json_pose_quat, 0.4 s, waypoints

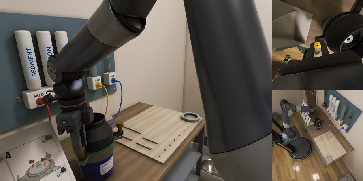R 489 15 172, -2 -2 -100, 60 -80 1, 22. Base. Camera 102 226 457, 61 -74 -29, -78 -63 -4
{"arm": {"position": [0.489, 0.015, 0.172], "rotation": [0.006, 0.950, 0.313, -0.010], "gripper": 0.022}, "base": [0.000, 0.000, 0.000]}

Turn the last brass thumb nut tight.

{"arm": {"position": [0.489, 0.014, 0.171], "rotation": [0.006, 0.956, 0.293, -0.010], "gripper": 0.000}}
